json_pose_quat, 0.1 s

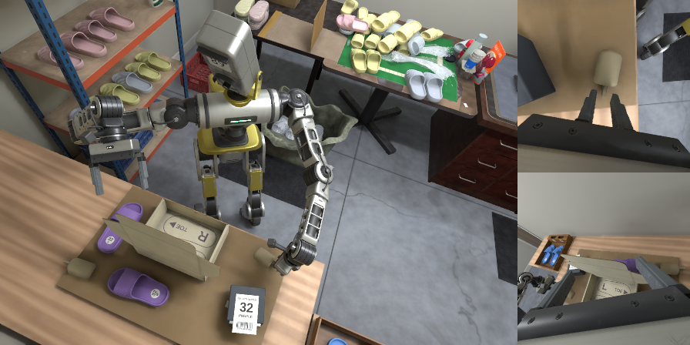R 375 -375 1216, 79 2 -61, -13 -97 -21, 110. L 551 70 866, -20 -16 -97, -63 78 0, 26. Base. Camera 829 -189 1912, -53 22 -82, 22 97 11
{"right": {"position": [0.375, -0.375, 1.216], "rotation": [0.064, -0.892, 0.105, -0.435], "gripper": 0.110}, "left": {"position": [0.551, 0.070, 0.866], "rotation": [0.122, 0.330, -0.935, 0.045], "gripper": 0.026}, "base": [0.000, 0.000, 0.000]}

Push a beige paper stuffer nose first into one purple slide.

{"left": {"position": [0.551, 0.070, 0.863], "rotation": [0.122, 0.332, -0.934, 0.045]}}
